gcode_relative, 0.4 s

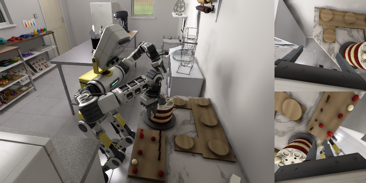R 431 -169 173, 0 0 -100, -50 -87 0, 23. L 374 261 198, 50 5 -87, 9 -100 0, 110. Base. Camera 602 -732 676, -35 77 -53, 91 41 0

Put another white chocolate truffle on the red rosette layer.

T1 G91 G1 X-28.3 Y84.2 Z28.5 A-0.2 B-0.1 C0.0 S22.3
